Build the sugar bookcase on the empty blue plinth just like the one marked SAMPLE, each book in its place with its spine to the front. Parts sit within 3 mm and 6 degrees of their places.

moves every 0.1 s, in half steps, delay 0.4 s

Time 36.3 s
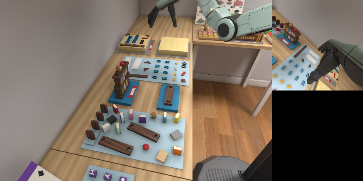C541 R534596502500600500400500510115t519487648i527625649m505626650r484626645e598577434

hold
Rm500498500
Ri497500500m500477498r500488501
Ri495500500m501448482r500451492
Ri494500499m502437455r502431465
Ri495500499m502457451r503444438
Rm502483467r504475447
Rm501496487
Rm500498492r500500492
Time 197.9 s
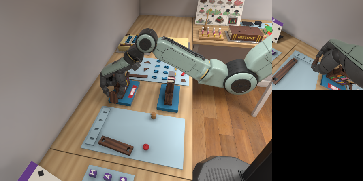C541 R473621389492598484403497526016t519530649i521578650m508553576r487550568e585596373

R604500587
R606502588
R606502588
R606502586
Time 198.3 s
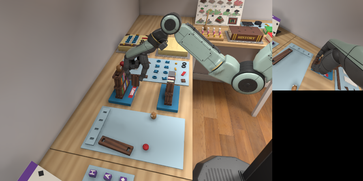C541 R496615407492598484403497525016t520530648i521578650m508554576r486551567e598601378

R603502585
R594502578
R576504565
R551516545
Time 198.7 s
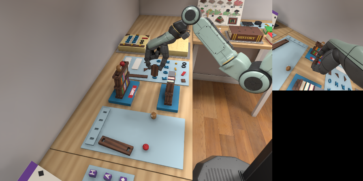C541 R519615426492598484403497525016t520530648i521578650m508554576r486551567e609604382

R526534522
R507552508
R501562502
R500556500
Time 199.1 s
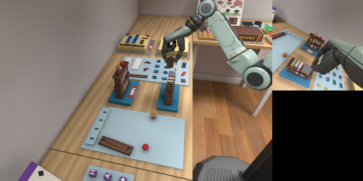C541 R539616442493598484403497525016t520530648i521578650m508554576r486551567e616604387

R500534500
R500516500
hold
hold
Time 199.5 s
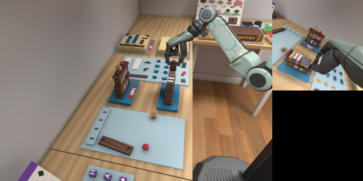C541 R543626445493598483403498525016t520530648i521578650m508554576r486551567e619605385

R500500500
hold
hold
R499502496
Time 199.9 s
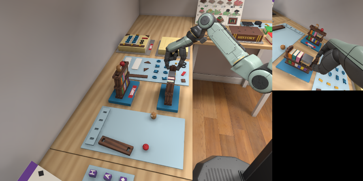C541 R543631445493598484403498525016t520530648i521578650m508554576r486551567e620606383

R498504494500502500500
R498506494
R499508496
R499510498
R500512500
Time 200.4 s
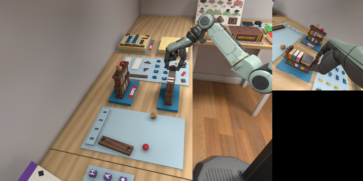C541 R543632445493598484403498526016t520530648i521578650m508554576r486551567e620606383

R500510500
R500508500
R500506500
R502504499
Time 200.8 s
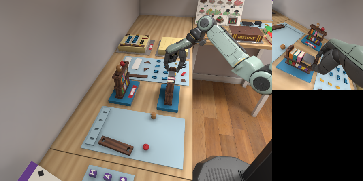C541 R542633444493598484404498526016t520530648i521578650m508554576r486551567e620606381

hold
R500500500
hold
hold
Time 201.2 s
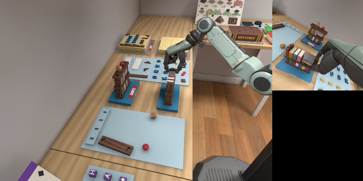C541 R542635444493598484404498526016t520530648i521578650m508554576r486551567e620606381

Rt501507498i501493498
R500502500t500501500i500499500
Rt500499500i500501500
hold
Rt500499500i500501500
hold
Rt500496500i499504500
R500498500t500493500i499509499m500499506r500498505
R500490500t500492500i499510499m500498509r501499506
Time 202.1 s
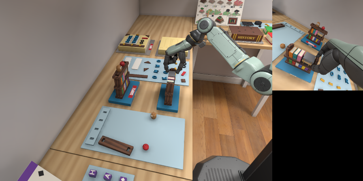C541 R542636444493598484404498526019t520529649i521580650m508554576r486551567e621606381

R500478500t500496500m500499509r501499506
R499464498t500499500i500502500m500500506r500499507
R496456495t500501500m500501504r500499506
R484468480501492497500r500499504
R468488461506480498500m500500502
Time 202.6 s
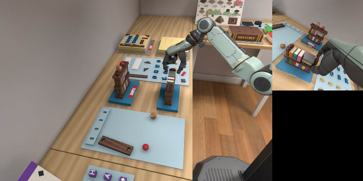C541 R542635444493598484404498526029t520522649i520588650m508552582r486550571e621606381

R441498430508468499500r500500501
R423500405508458499500r500500501
R414500394511452500500
R413500390511450502500
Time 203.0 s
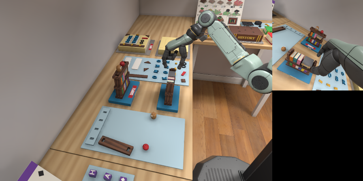C541 R541627442494599484403498524031t520521649i520591650m508552588r487549578e619606383

R413498390510450503500
R414500392510450505500
R414502392511450506500
R413508390509452507500
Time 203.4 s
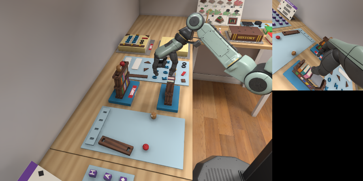C541 R526627424499600491400499494030t520522649i520591650m508552590r487548580e613605380

R413526390507452508500
R416546393507450508500
R421560400505454509500
R426568406506458510500
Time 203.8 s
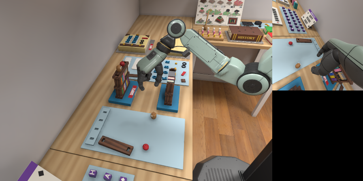C541 R507627400499600500410499457030t520522649i520591650m508552590r487548580e602602378

R434568418504462511500
R445560429504468509500
R450556438503470507500
R458558447501474508500
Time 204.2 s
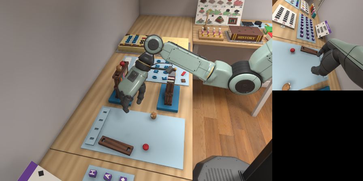C541 R488636377494600505431499428030t520522649i520591650m508552590r487548580e589598374

R468564461500482506500
R481558477500490504500
R493536492
R501516502
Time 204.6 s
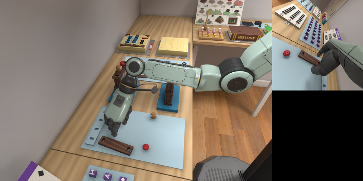C541 R475650360487599506453499412030t520522649i520591650m508552590r487548580e577591370

R501506504501500502500
hold
hold
R500504500
